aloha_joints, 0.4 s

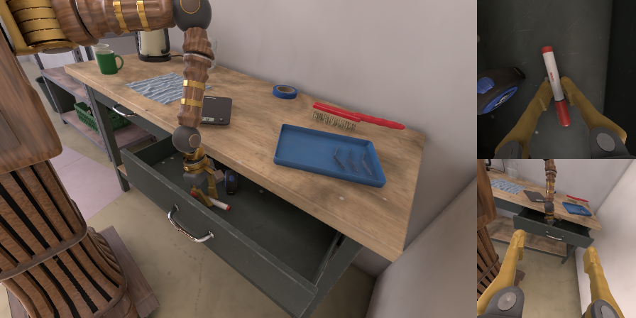R joints 137 21 14 103 54 -65 40, 444 -68 363, -13 95 -29, 99 15 6, 100. L joints 114 56 11 113 -137 -34 -76, 385 432 20, 27 16 -95, 36 -93 -5, 15. Torso joints 391. Camera 756 138 546, -53 58 -61, 69 72 8
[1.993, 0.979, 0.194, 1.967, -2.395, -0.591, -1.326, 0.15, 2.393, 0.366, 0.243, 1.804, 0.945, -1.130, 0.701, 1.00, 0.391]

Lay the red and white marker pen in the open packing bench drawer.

[1.994, 0.981, 0.193, 1.968, -2.397, -0.590, -1.327, 0.31, 2.393, 0.366, 0.243, 1.804, 0.945, -1.130, 0.701, 1.00, 0.391]
